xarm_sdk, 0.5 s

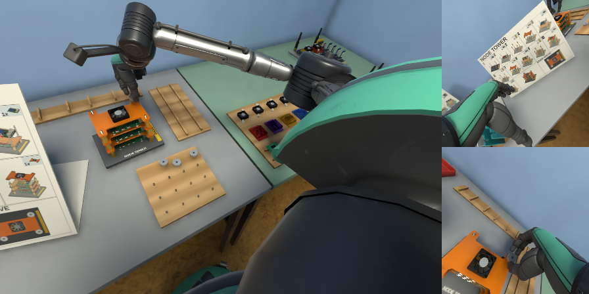R 566 -240 126, 2 -1 -100, 99 -16 2, 20, tips 14 29 124, 23 64 125, 6 63 125, -10 42 56, -22 41 51. L 383 372 214, 0 0 -100, -88 48 0, 96, tips 15 12 123, 21 -106 124, 4 -106 125, -13 -107 122, -28 -104 102. Base. Head -46 46. Camera 111 -58 484, 39 -50 -78, -71 -70 9
right.set_servo_cartesian([566.0, -239.7, 126.2, 179.0, 0.5, 80.8])
right.set_gripper_position(173)
right.move_thumb(13.9, 28.6, 124.2)
right.move_index(23.4, 63.6, 124.9)
right.move_middle(5.6, 62.8, 124.8)
right.move_ring(-10.4, 42.3, 56.4)
right.move_little(-21.5, 41.3, 51.4)
left.set_servo_cartesian([383.0, 371.5, 213.7, 179.9, 0.0, -118.4])
left.set_gripper_position(850)
left.move_thumb(15.1, 12.0, 123.1)
left.move_index(21.1, -105.7, 124.2)
left.move_middle(4.0, -106.2, 125.3)
left.move_ring(-12.5, -106.9, 121.5)
left.move_little(-28.1, -104.4, 102.2)
base.move(0.0, 0.0, 0.0)
head.move(-45.8, 46.1)

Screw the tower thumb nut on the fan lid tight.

right.set_servo_cartesian([566.0, -241.7, 127.5, 179.0, 0.3, 138.9])
right.set_gripper_position(232)
right.move_thumb(13.9, 26.2, 124.2)
right.move_index(23.5, 66.7, 124.9)
right.move_middle(5.6, 66.8, 124.8)
right.move_ring(-10.3, 40.7, 62.4)
right.move_little(-21.7, 39.3, 56.4)
left.set_servo_cartesian([382.9, 371.6, 213.4, 179.8, 0.0, -118.4])
base.move(-0.2, -0.1, 0.0)
